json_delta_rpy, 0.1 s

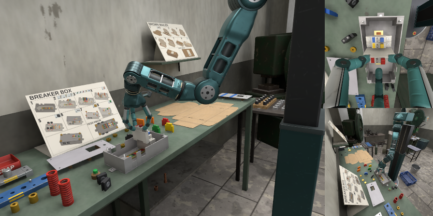R 444 207 124, -1 -3 -100, -83 56 -1, 38, tips 0 -32 152, 28 16 152, -16 9 148. Base. Camera -152 810 433, 58 -77 -27, -80 -59 -6

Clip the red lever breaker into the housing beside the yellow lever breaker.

{"arm": {"position": {"x": -0.1, "y": -1.0, "z": -8.0}, "grip": 0.16}}
